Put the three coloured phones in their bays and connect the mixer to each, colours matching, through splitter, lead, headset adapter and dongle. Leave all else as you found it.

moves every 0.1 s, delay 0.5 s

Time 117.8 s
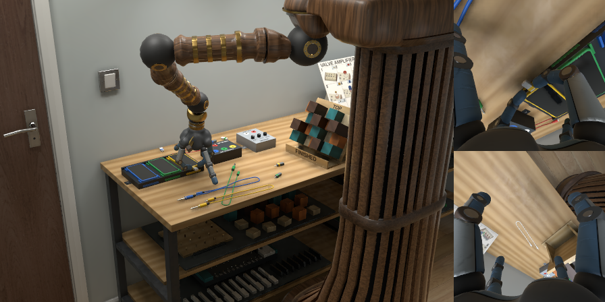C523 R668666834500600500417500445195t500390679i609500679m500609679r391500679e758606783 L467728739493599510417500444026t500523663i646500658m500478663r354500658e449593653

L465488539481523509500
L465487539481522508500e514512558
Re499499502 L466486537480521506500e517517555
L467486535480521505500e519519554
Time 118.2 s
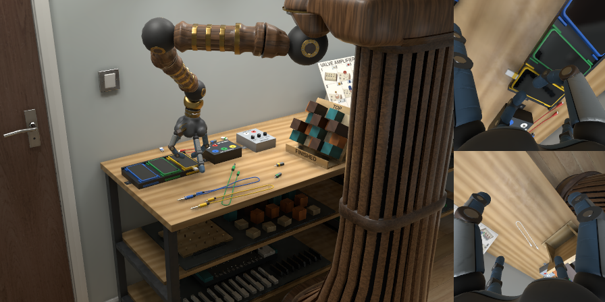C523 R668666834500600500417500445195t500390679i609500679m500609679r391500679e758606783 L458720748485599498408486462026t500523663i646500658m500478663r354500658e449585670

L471488531482518505500e520522546
L478494522486513504500e518519537
L486500512491509503500e514513526
L494504504496504502500e508511514
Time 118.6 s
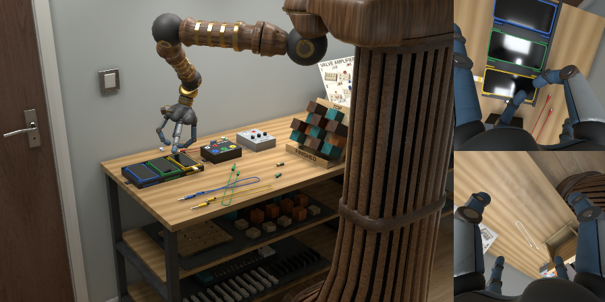C523 R668666834500600500417500445195t500390679i609500679m500609679r391500679e758606783 L442715765470593479405470502026t500523663i646500658m500478663r354500658e453587696

L497503499
L499502498
hold
hold
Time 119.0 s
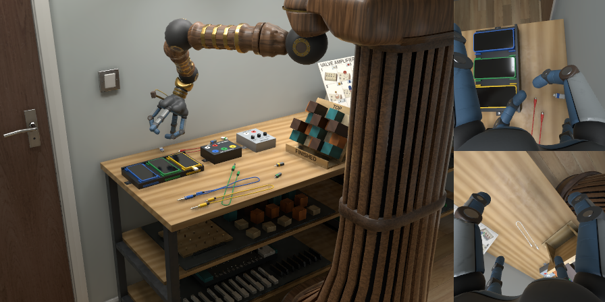C523 R668666834500600500417500445195t500390679i609500679m500609679r391500679e759605783 L430710779458584464411471535026t500523663i646500658m500478663r354500658e461594716

hold
hold
hold
hold
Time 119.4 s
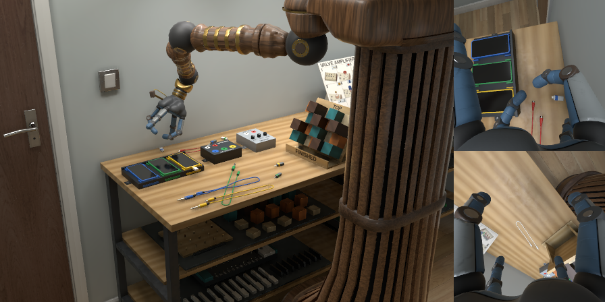C523 R668666834500600500417500445195t500390679i609500679m500609679r391500679e759605783 L428711780456581462413471539026t500523663i646500658m500478663r354500658e463596719

hold
hold
L499499499
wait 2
L500500498
hold
L499500498
